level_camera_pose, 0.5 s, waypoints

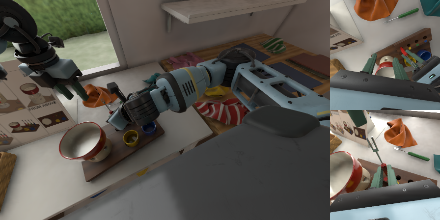R -202 366 240, -70 64 32, 42 -1 91, 14. L -296 273 253, 0 100 0, 99 0 -11, 46. Base. Head -26 54. Camera 472, 0 81 58, 100 0 0
R450592310430564532542499591014 L426568313500600500599500489046 B500500500 E500500

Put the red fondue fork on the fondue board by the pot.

R450595310431564532542500591009
